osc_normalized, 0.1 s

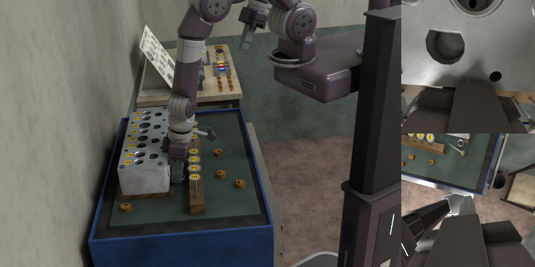R 343 160 272, 2 40 -92, 100 -4 0, 0. L 118 552 30, 8 14 -99, 85 -53 -1, 36. Base. Camera -854 950 736, 78 -39 -48, -48 -87 -8

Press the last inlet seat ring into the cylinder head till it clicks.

[0.000, 0.000, 0.000, 0.000, 0.000, 0.000, 1.00, -0.002, -0.002, 0.003, -0.023, 0.012, 0.000, 1.00, 0.000, 0.000, 0.000]
